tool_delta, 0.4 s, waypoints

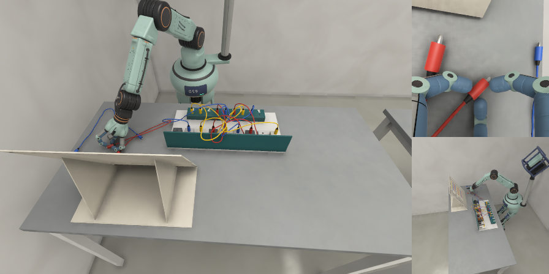R -452 679 562, -53 80 -28, -76 -30 57, 26, tips 0 -20 132, 18 11 132, -18 11 133. Base. Camera 688, -2 74 67, 100 2 0

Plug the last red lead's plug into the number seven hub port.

R497499505499500500492t500504501i496498500m504497500 B500500500
